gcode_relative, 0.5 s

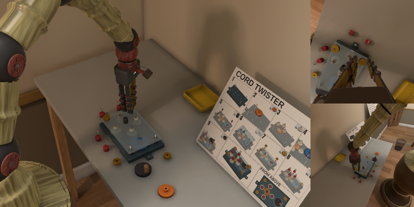R 536 319 70, 1 1 -100, 84 54 1, 32. Base. Camera 42 -740 1034, 38 67 -64, 87 -50 -1

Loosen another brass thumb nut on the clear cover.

G91 G1 X0.3 Y0.1 Z-0.6 A-0.1 B0.5 C-58.0 S32.4
